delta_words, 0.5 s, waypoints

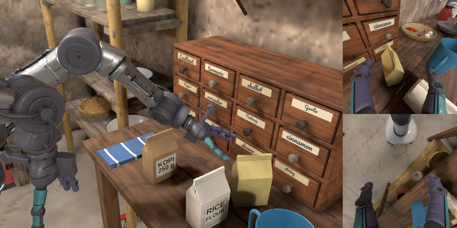R -171 338 342, 0 100 0, 17 0 99, 83, tips 0 -50 96, 8 49 97, -8 49 97. L 132 405 603, 85 46 -25, -27 -3 -96, 83, tips 0 49 96, 8 -48 97, -8 -48 97. Camera 1349, 0 47 88, 100 0 0

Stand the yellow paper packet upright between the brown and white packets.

R right 0 L right 35 down 19 away 2 ccw 16 tipleft 5t500500500i500500500m500500500
